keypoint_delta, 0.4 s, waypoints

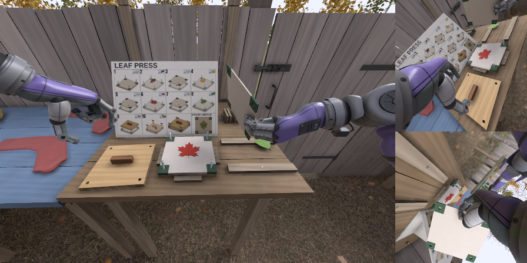R 155 185 318, -59 15 79, -71 35 -60, 0, tips 20 57 116, 23 66 125, 4 66 125, -12 66 121. L -248 184 259, 0 100 0, -56 0 -83, 42, tips 15 -8 117, 15 -86 119, 6 -44 74, -10 -40 66. Base. Head 0 35. Camera 336, 0 57 82, 100 0 0

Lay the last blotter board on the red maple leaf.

R507499501471490481479498480t504522483i498480493m500498499r500496499 L500500500497500496502500504t500500500i500500500m500500500r500500500 B500500500 E500500
